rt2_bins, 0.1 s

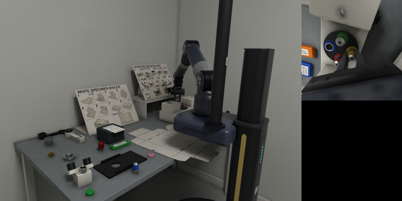R 514 -372 867, 0 0 -100, 86 51 0, 24. Base. Camera -442 996 1265, 66 -72 -22, -74 -68 2

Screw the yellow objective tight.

0 128 128 128 126 126 87 213 128 128 128
